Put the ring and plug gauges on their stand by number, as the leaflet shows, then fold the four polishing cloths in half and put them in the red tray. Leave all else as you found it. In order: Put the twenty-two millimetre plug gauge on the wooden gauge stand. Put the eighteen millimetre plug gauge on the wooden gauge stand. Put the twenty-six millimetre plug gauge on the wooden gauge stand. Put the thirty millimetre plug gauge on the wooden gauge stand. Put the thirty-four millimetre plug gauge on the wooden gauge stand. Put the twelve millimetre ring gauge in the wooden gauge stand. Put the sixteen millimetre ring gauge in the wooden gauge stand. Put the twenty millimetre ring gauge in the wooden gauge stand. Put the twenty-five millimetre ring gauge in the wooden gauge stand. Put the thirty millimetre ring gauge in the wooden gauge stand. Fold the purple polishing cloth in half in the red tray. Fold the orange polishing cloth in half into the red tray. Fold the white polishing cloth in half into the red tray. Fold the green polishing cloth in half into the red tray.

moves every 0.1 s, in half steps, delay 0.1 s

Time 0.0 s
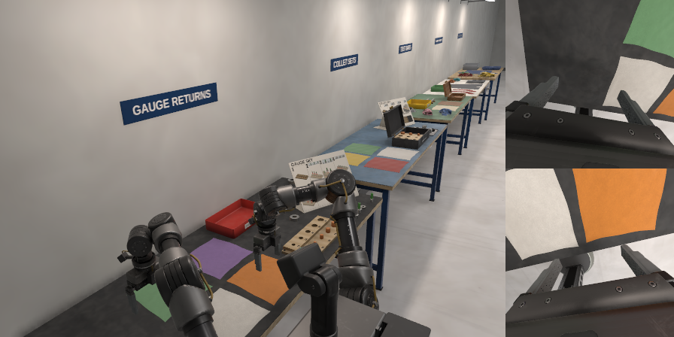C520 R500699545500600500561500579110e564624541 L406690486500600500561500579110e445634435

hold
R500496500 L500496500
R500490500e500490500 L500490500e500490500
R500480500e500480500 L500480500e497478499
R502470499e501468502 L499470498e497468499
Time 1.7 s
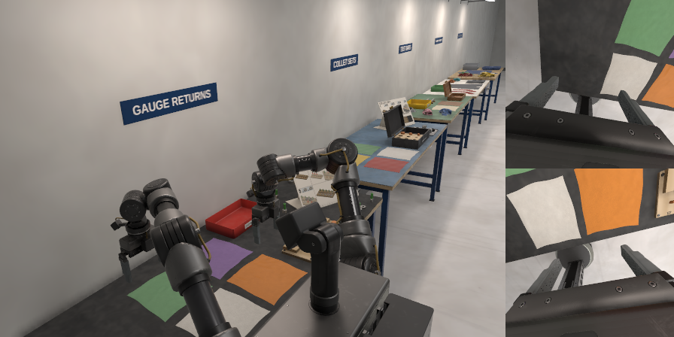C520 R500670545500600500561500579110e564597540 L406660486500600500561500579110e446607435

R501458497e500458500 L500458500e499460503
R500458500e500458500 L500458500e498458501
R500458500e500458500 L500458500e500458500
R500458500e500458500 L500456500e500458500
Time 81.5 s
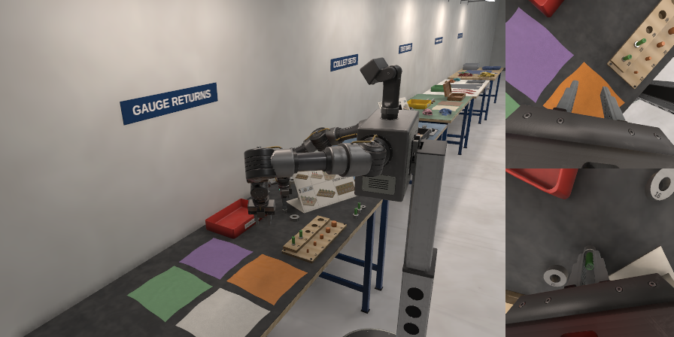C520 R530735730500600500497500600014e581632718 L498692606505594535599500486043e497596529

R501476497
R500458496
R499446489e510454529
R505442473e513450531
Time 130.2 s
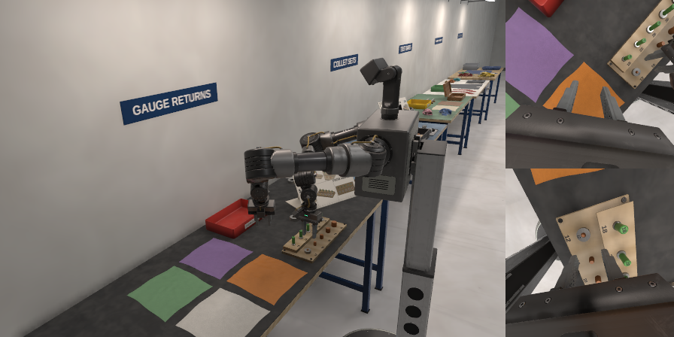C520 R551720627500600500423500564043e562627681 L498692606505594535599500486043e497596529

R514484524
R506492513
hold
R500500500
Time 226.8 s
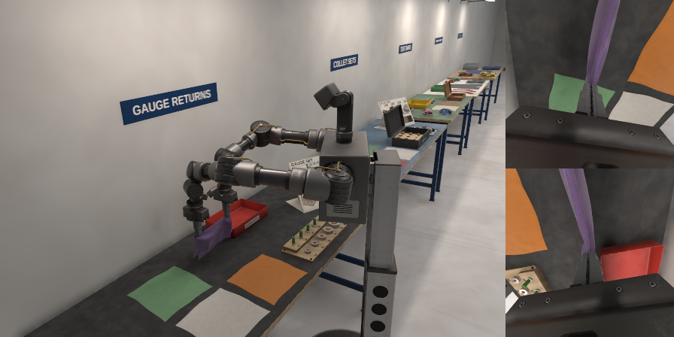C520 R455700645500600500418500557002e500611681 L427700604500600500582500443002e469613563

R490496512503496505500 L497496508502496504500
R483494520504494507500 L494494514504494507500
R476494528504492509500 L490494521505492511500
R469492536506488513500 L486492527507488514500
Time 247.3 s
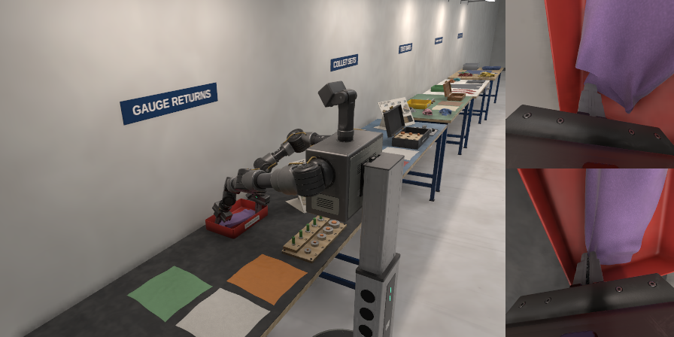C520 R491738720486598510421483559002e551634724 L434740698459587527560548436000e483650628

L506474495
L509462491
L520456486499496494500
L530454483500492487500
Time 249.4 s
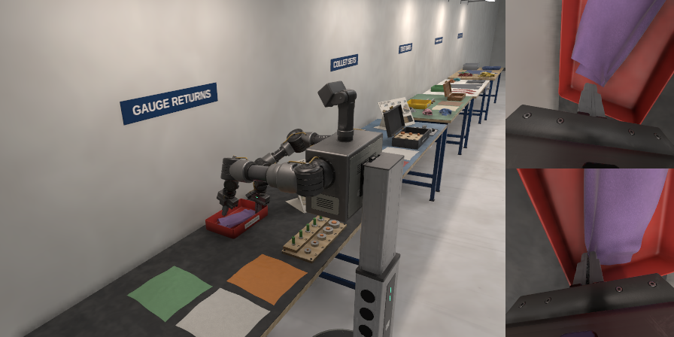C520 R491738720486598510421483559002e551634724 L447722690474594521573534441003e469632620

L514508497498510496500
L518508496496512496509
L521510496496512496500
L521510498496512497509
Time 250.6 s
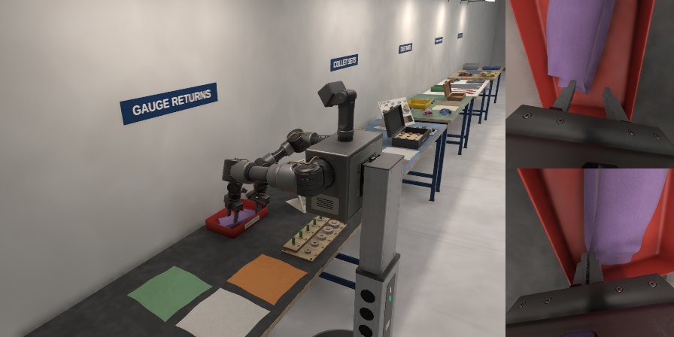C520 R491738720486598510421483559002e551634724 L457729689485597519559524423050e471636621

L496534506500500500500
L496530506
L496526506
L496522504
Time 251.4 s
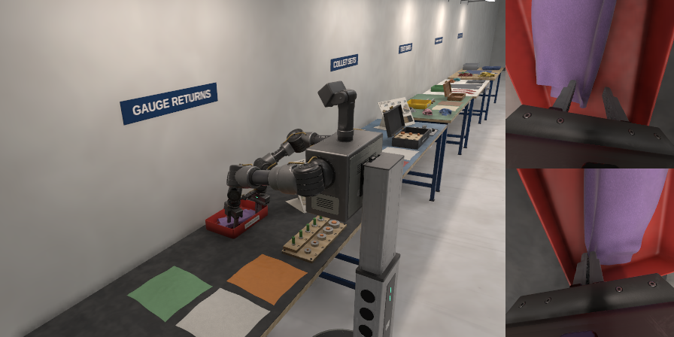C520 R491738720486598510421483559002e551634724 L456739691485597519558524422050e475643624

hold
L500500500
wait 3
L500496500
L500490500500500500497
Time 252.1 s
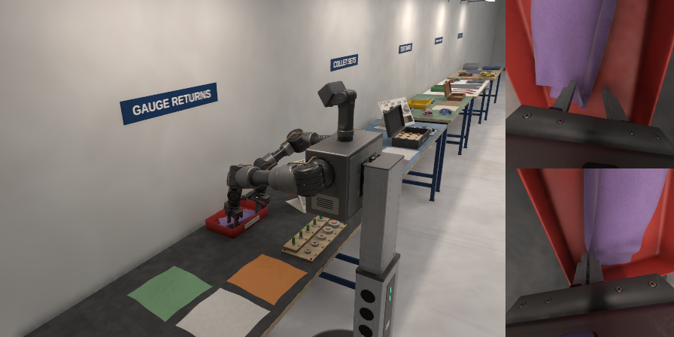C520 R491738720486598510421483559002e551634724 L456739691485597519558524422050e475643624

L500484500
L500478500
L498472501
L496470502500500500494
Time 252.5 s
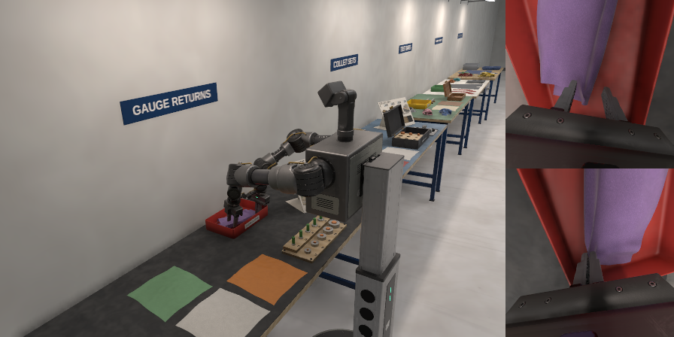C520 R491738720486598510421483559002e551634724 L456734691485597519558524422047e474640623

L492476506501500502500
L487482511502500504493
L484490517504498507500
L479496521505498511493
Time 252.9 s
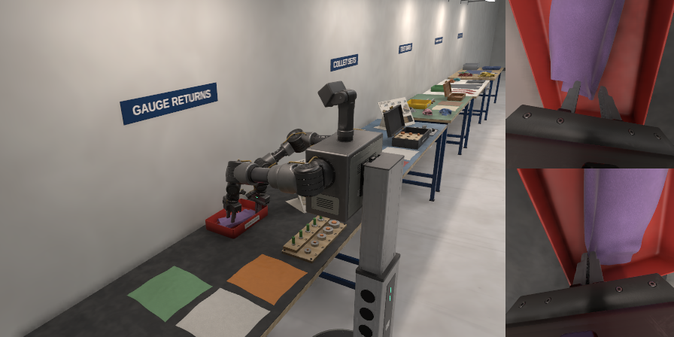C520 R491738720486598510421483559002e551634724 L454730693483597520558526423034e474638624

L476502523504498512500
L474504524504498512493
L474504524506498513500
L475502526506498513493
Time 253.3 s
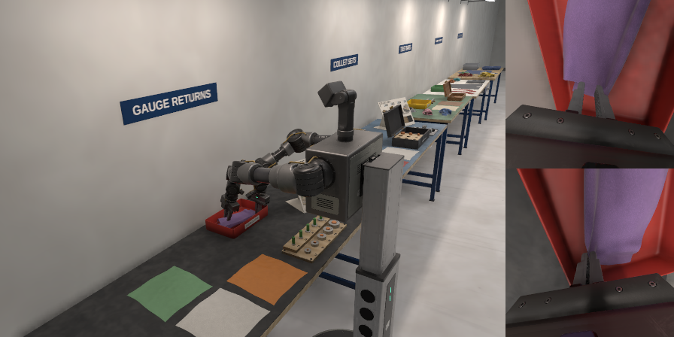C520 R491738720486598510421483559002e551634724 L448731699474594523556534425020e479640628

L476504523506498513500
L478506522505498511495
L480512519504498509500
L486518516503498505497
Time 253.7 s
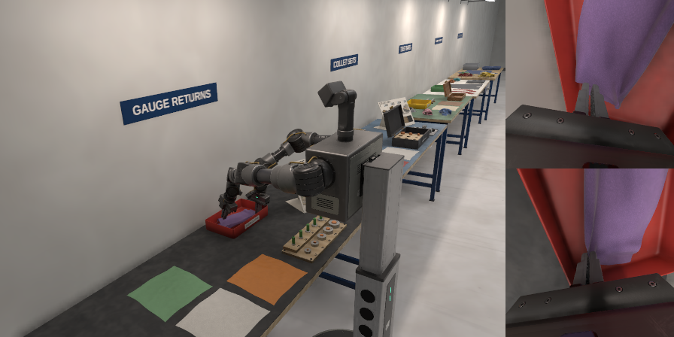C520 R491738720486598510421483559002e551634724 L444732703468591526555540427006e483643630

L491526509
L494528505e554542523
L495526503e547540514
L496518502e536534509
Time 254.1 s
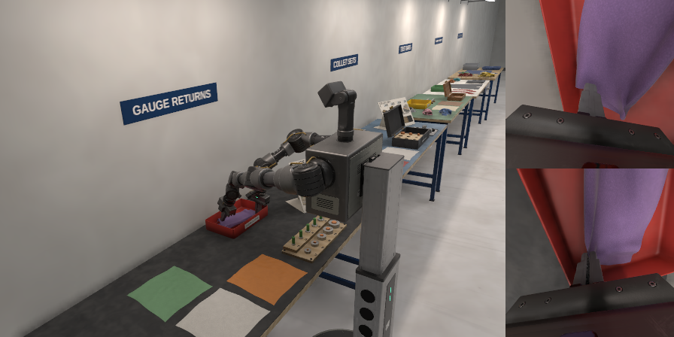C520 R491738720486598510421483558002e551634724 L442738704466590526555541427000e493650635

L497512504
L498510501
hold
L501502497
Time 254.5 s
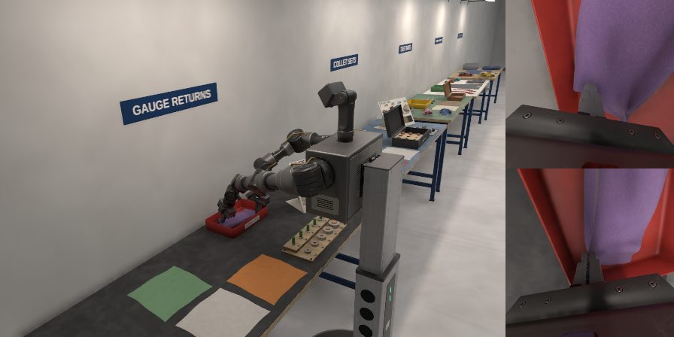C520 R491738720486598510421483558002e551634724 L441740705466590526555542428000e498656636

L502502495501496502500
L504502489e489492496
L505504487500494500500e476484492
L504504485497494499500e466480486
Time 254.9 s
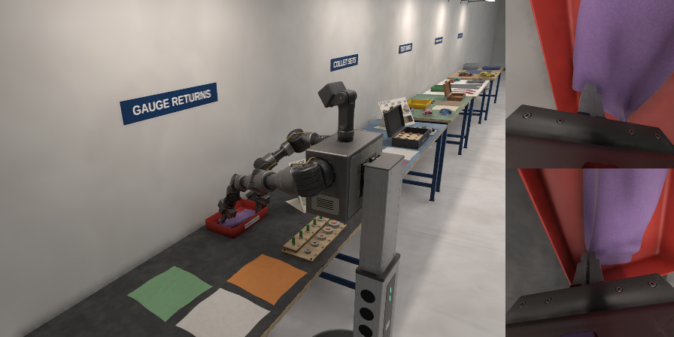C520 R491738720486598510421483559002e551634724 L442740704465590526556543429000e497655636

L506504486497496499500e466490481
L505502487499496498500e464500478
L503500487499496498500e470502479
L502500490500496500500
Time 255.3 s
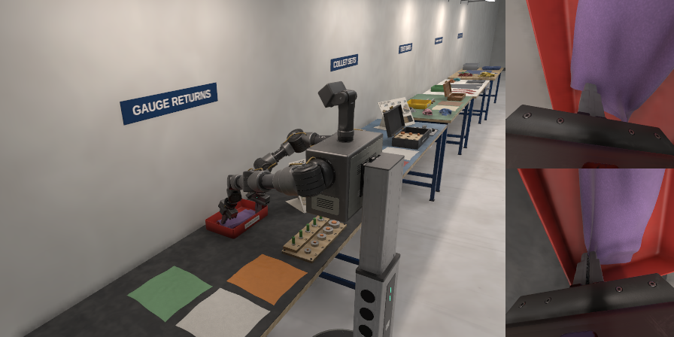C520 R491738720486598510421483559002e551634724 L443740701464590525559542431000e490652633

hold
hold
hold
hold
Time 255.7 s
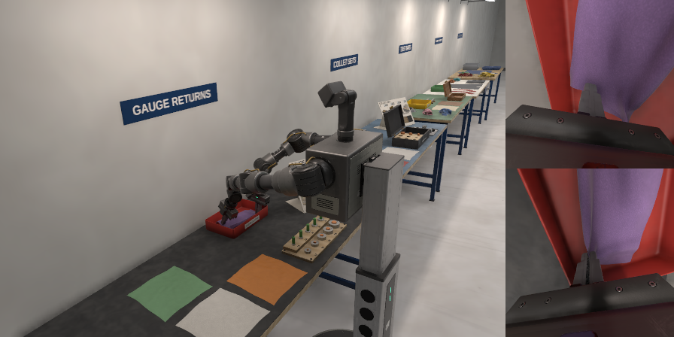C520 R491738720486598510421483559002e551634724 L443740701464590524560542432000e487652630

hold
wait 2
L501500497
L502500495500498500500
L503500492500496500500
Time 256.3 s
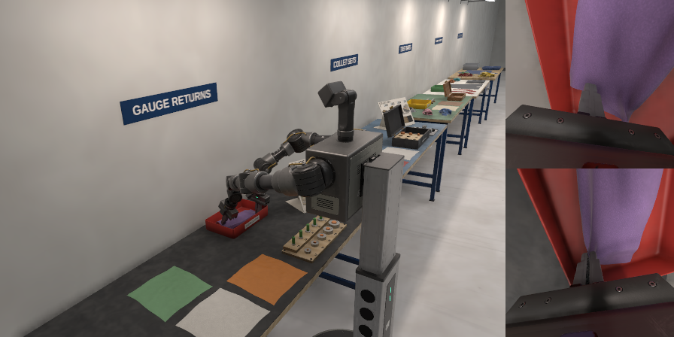C520 R491738720486598510421483559002e551634724 L443740700464590524560542432000e486652630

L504500489500494500500
L504500489
L503500492500496500500
L504490494
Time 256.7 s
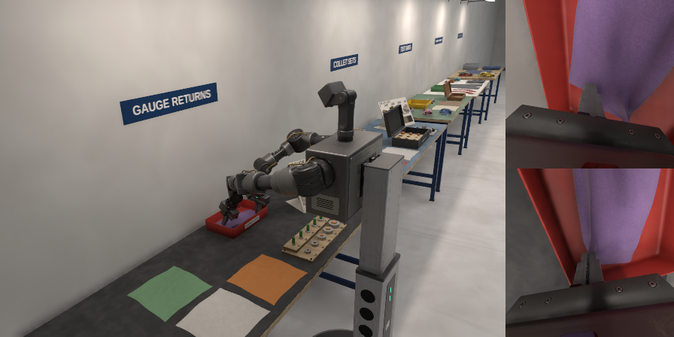C520 R491738720486598510421483559002e551634724 L444740698463590523562542434000e483652628

L504476496498500501500
L505464497498504501500
L505462497496510502507
L502476499492520506500
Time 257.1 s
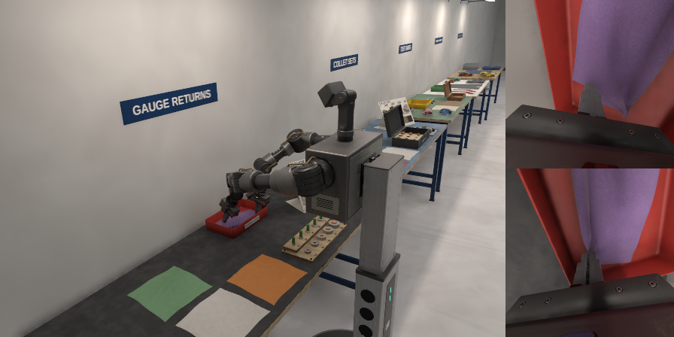C520 R491738720486598510421483559002e551634724 L445735698463590523561542433000e479649626

L500492504489530510507
L499500507490534512500
L498498510490536512504
L497500508488536512500
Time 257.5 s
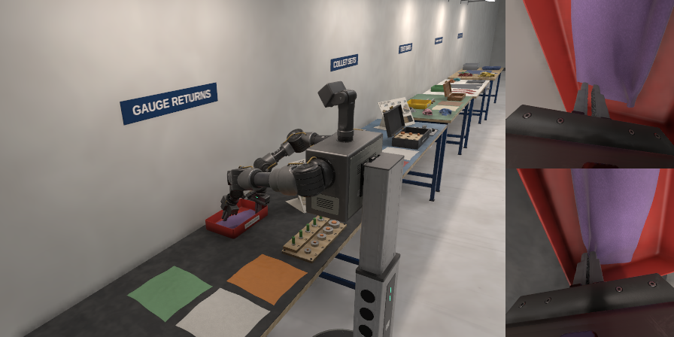C520 R491738720486598510421483559002e551634724 L445733699461589525542541419013e478646625

L499500507488534512503
L499500507488534512500
L499500507488536512504
L499500507490536512500
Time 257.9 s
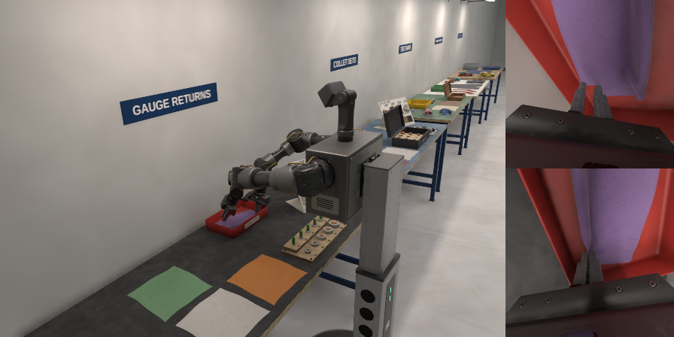C520 R491738720486598510421483559002e551634724 L444733700460588527516536408020e478645626

L498498505490536512504
L496498506490534512500
L499500507488534512503
L500500509488536512500
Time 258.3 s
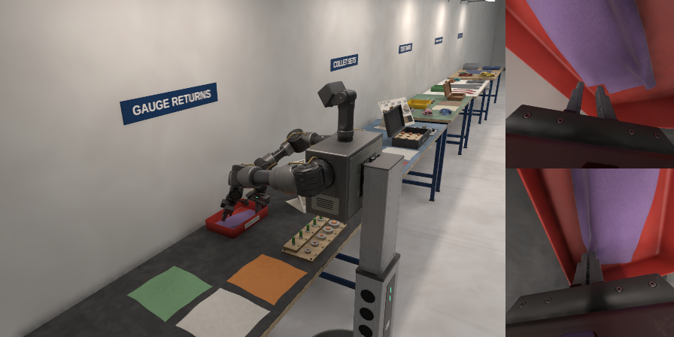C520 R491738720486598510421483558002e551634724 L444733702460586531489529405027e477643626

L500500509488536512504
L499500507490534512500
L498500505490534512503
L498500505488534512500
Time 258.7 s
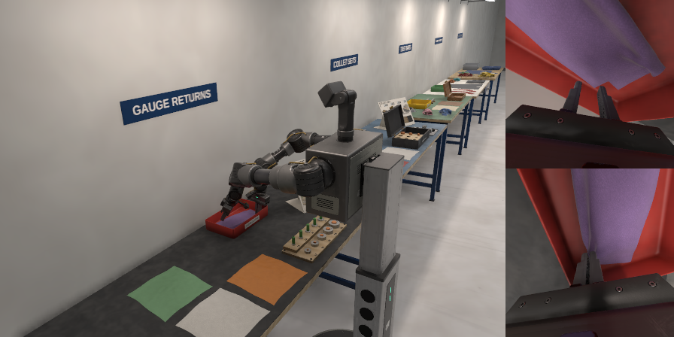C520 R491738720486598510421483559002e551634724 L444733703461586534462519409034e478642627

L499500507488534512504e498504496
L501500506490534512500
L498500505491532509500e493506495
L498498505491528509500
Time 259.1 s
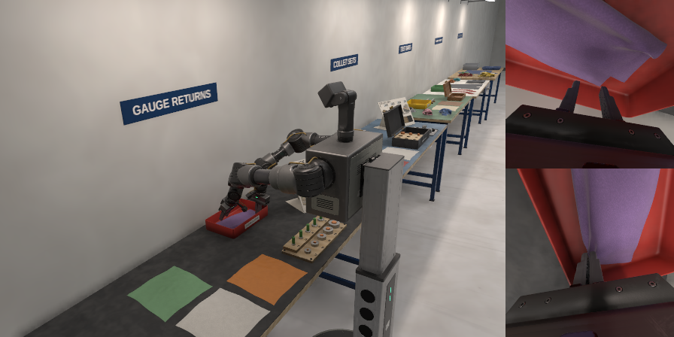C520 R491738720486598510421483558002e551634724 L444733705462585537440507421038e477642626

L500500504493522508503
L502500504496516506500
L501500502497510504500
Le498506496
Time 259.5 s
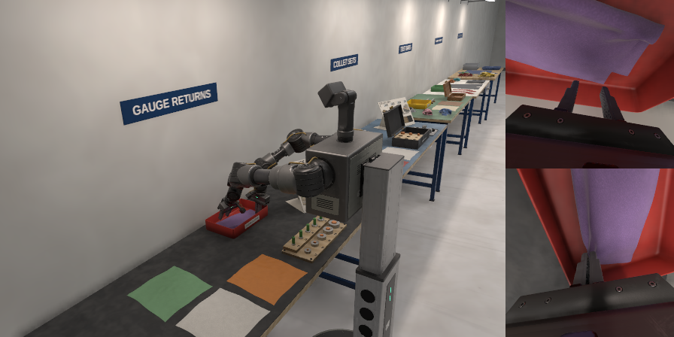C520 R491738720486598510421483559002e551634724 L444733706463585538428501430041e477642626

hold
hold
hold
hold
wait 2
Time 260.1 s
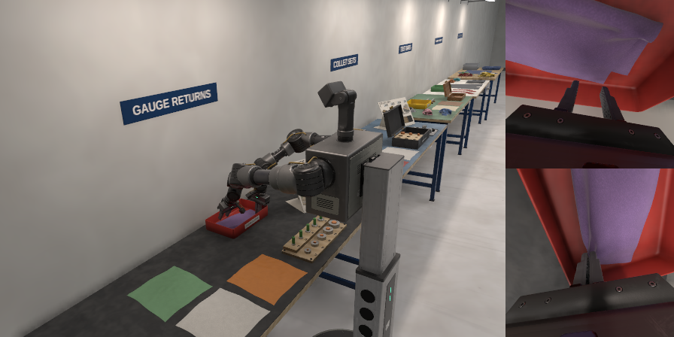C520 R491738720486598510421483559002e551634724 L444733706463585538428500431041e477642626

L498506501
L497516504
L496522504
L494524505
L496524504
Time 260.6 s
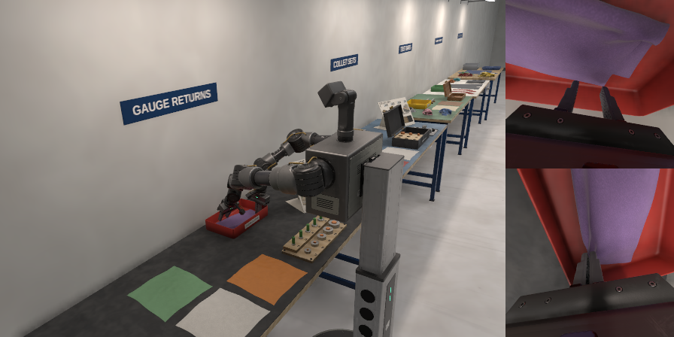C520 R491738720486598510421483559002e551634724 L443735706463585538428500431041e479645627

L497520504e515528504
L496514502e512522501
L496510500
L498506501
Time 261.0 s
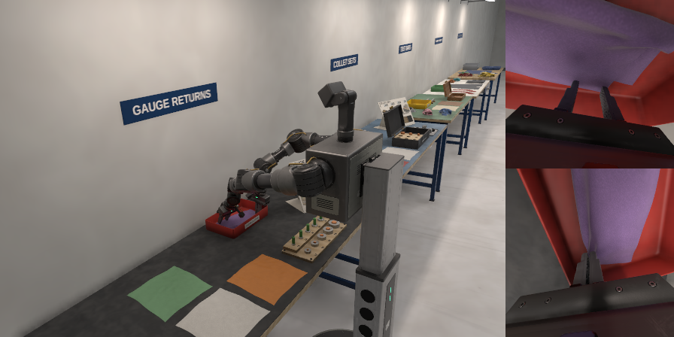C520 R491738720486598510421483558002e551634724 L442740707463585538428500431041e483651628

hold
hold
L500506500500500500493
hold
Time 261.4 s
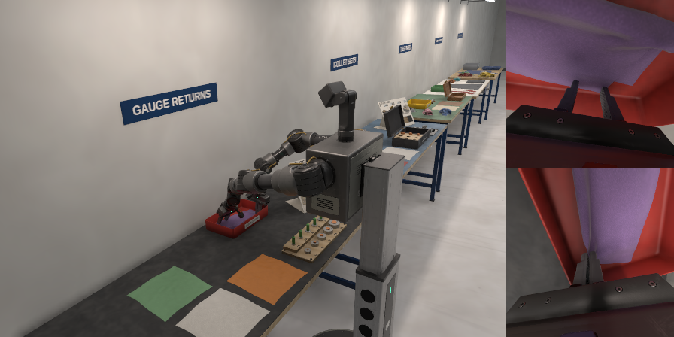C520 R491738720486598510421483559002e551634724 L442740707463585538428500431041e484651628

hold
hold
hold
L503506501499500498495
hold
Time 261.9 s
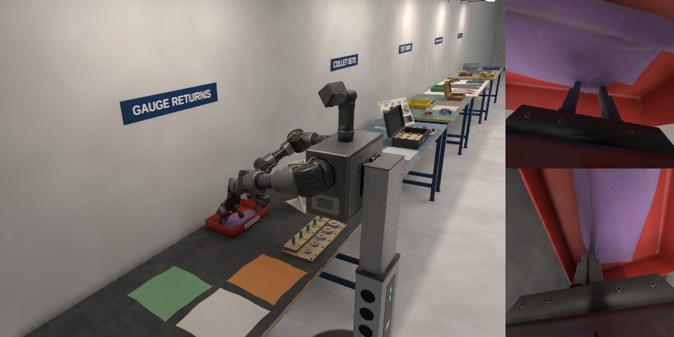C520 R491738720486598510421483558002e551634724 L441740707462584538428499431034e484651628

hold
hold
L500506500501500497495
hold
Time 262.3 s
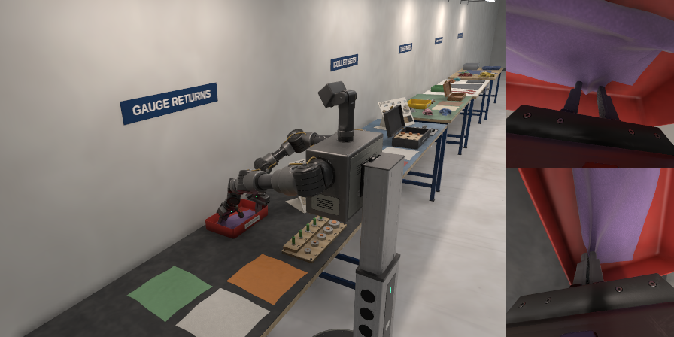C520 R491738720486598510421483558002e551634724 L442740707463585538428499431029e484651629

hold
hold
L502506499500500500495
hold
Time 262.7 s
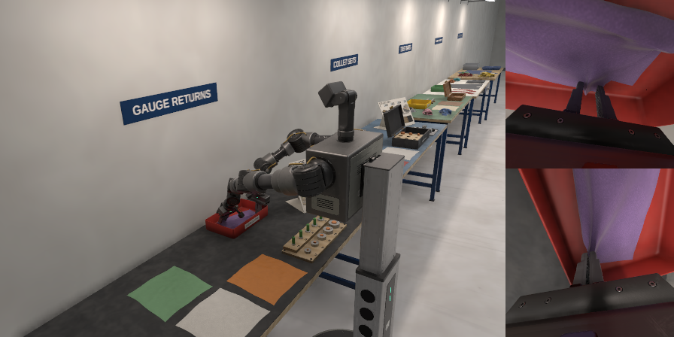C520 R491737720486598510421482558002e551634724 L442740707463585538428500431024e484651629

hold
hold
L502506499499500498495
hold
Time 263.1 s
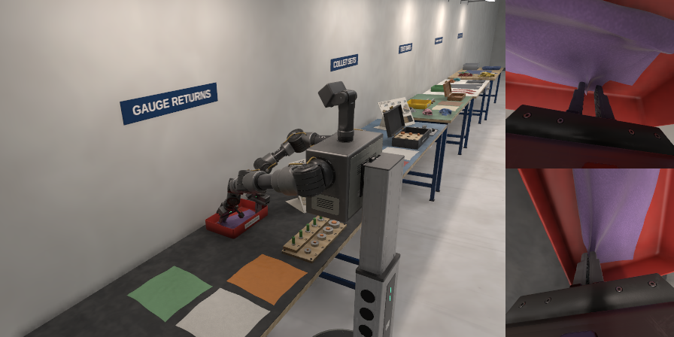C520 R491738720486598510421483558002e551634724 L441740707463584538428500431019e483651628

hold
hold
L502506499499502498495
hold
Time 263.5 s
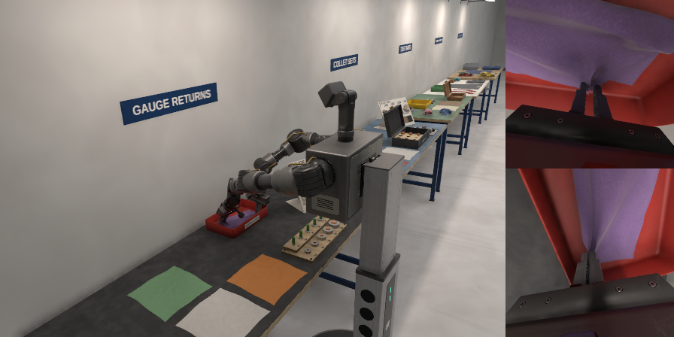C520 R491738720486598510421483558002e551634724 L442740707463585538428500431009e484651629

hold
hold
L500506500500498500497
hold
L499506498500500500505
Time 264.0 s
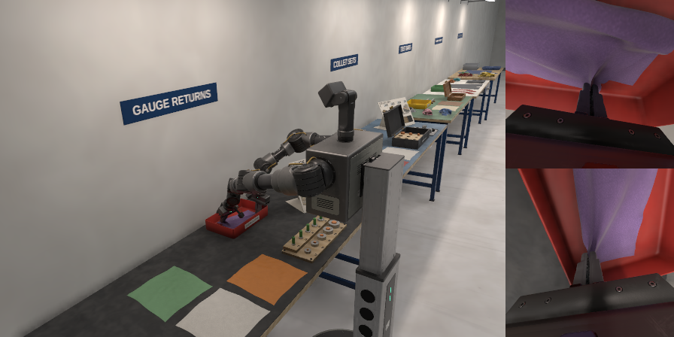C520 R491738720486598510421483558002e551634724 L442740707463585538428500431003e484651629

hold
L500506500499500498497
L502506499499500498497
hold
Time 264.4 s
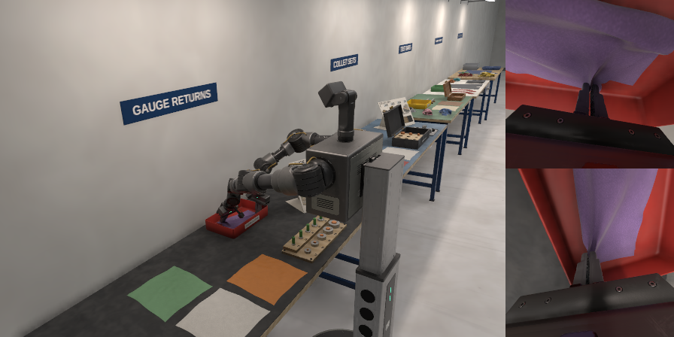C520 R491738720486598510421483558002e551634724 L442740707463585539428500431005e484651629

hold
L499506498
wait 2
L499506498500500500504
hold
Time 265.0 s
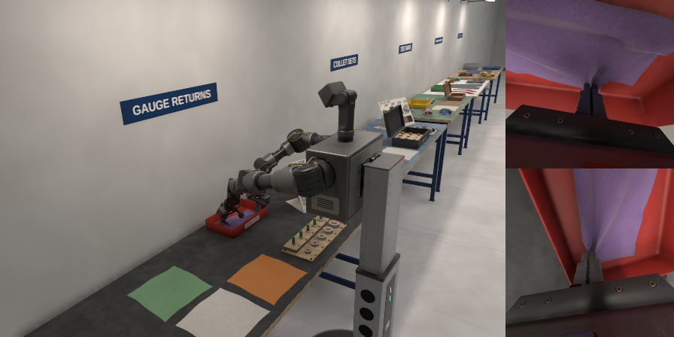C520 R491737720486598510421482558002e551634724 L442740707463585539428500431002e484651628

hold
hold
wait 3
L501500497
L503496496
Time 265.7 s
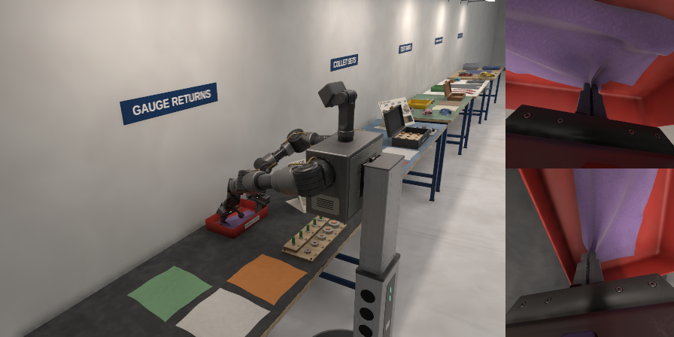C520 R491737720486598510421482558002e551634724 L442740707463584539428500431003e483651628

L503486496
L504476496
L508468494
L510464493
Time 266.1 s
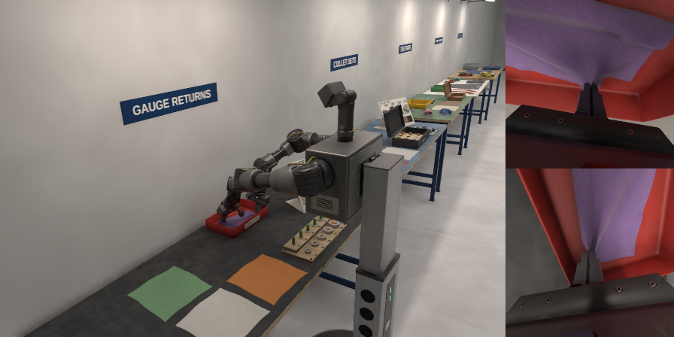C520 R491738720486598510421483558002e551634724 L443737707463585539428500431003e480648627

L509464491
L511464490497498499500
L512466488
L514466488499496498500
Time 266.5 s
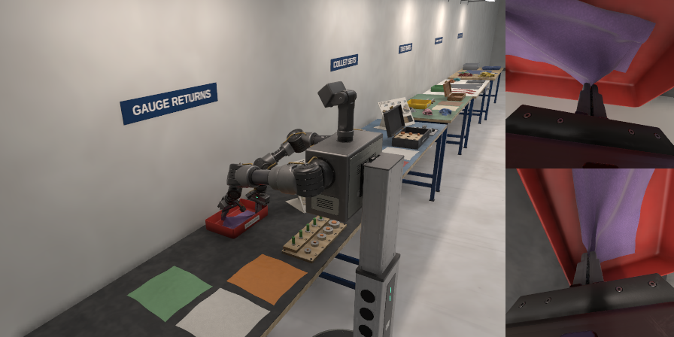C520 R491738720486598510421483559002e551634724 L445729705463585538428500430003e475641624

L515468486498496496500
L515468486
L515470486497498499500
L513472487497496499500
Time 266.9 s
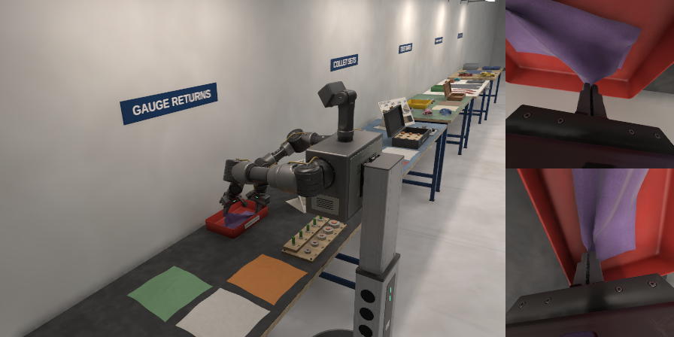C520 R491738720486598510421483559002e551634724 L448722702464586536430500429002e471635622

L513474489
L512478492499498498500
L508486494499498498500
L504492496
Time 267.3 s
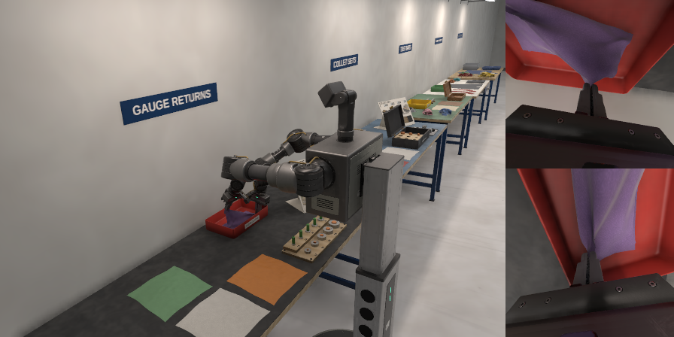C520 R491738720486598510421483558002e551634724 L450717700464586535431500428002e469631620

L501496497
hold
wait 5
L503500496497498499500
L507502492496498497500
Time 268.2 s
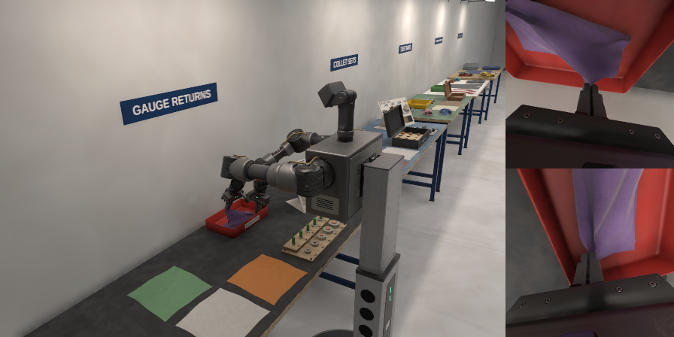C520 R491738720486598510421483558002e551634724 L451717699464587535431500427002e469630620

L513504487496498496500
L518506482495496494500
L521508479494496492500
L522508476491496491500
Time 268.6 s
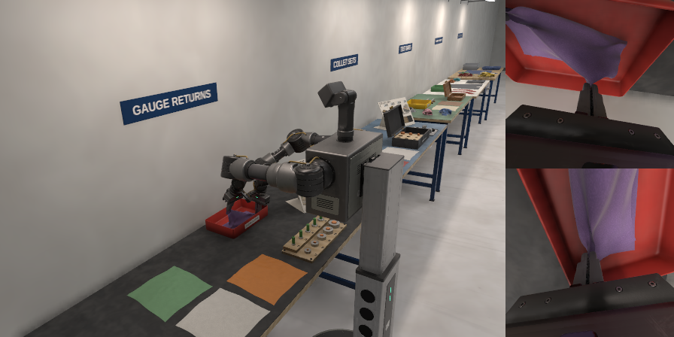C520 R491738720486598510421483559002e551634724 L454718696466589531433500426002e469630620

L521508479491496491500
L519506484494496492500
L514504488496498496500
L508502489496498497500
